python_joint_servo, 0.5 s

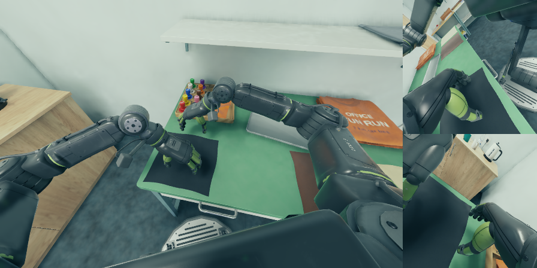R joints 72 39 -72 102 82 -62 -7, 482 -61 69, 0 1 -100, 41 91 1, 80, tips 15 -1 124, 21 94 125, 4 94 125, -13 94 122, -28 96 107. L joints 68 32 -71 117 97 -73 -35, 317 9 66, 0 0 -100, 40 92 0, 79, tips 15 0 125, 21 -94 125, 4 -94 125, -13 -95 122, -27 -95 107. Torso joints 335. Base. Head -12 50. Camera 96 -13 499, 63 -14 -77, -21 -98 0
right.servo_j([1.262, 0.687, -1.254, 1.778, 1.437, -1.078, -0.125])
right.gripper.move(0.080)
right.move_thumb(0.015, -0.001, 0.124)
right.move_index(0.021, 0.094, 0.125)
right.move_middle(0.004, 0.094, 0.125)
right.move_ring(-0.013, 0.094, 0.122)
right.move_little(-0.028, 0.096, 0.107)
left.servo_j([1.184, 0.565, -1.234, 2.035, 1.691, -1.280, -0.605])
left.gripper.move(0.079)
left.move_thumb(0.015, 0.000, 0.125)
left.move_index(0.021, -0.094, 0.125)
left.move_middle(0.004, -0.094, 0.125)
left.move_ring(-0.013, -0.095, 0.122)
left.move_little(-0.027, -0.095, 0.107)
torso.move(0.335)
base.move(0.000, 0.000, 0.000)
head.move(-0.211, 0.873)

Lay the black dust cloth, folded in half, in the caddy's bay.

right.servo_j([1.262, 0.688, -1.253, 1.776, 1.439, -1.078, -0.128])
right.move_thumb(0.015, 0.000, 0.124)
right.move_little(-0.028, 0.095, 0.107)
left.servo_j([1.184, 0.563, -1.234, 2.033, 1.691, -1.281, -0.605])
left.move_ring(-0.013, -0.094, 0.122)
left.move_little(-0.028, -0.095, 0.107)
base.move(-0.018, 0.028, -0.012)
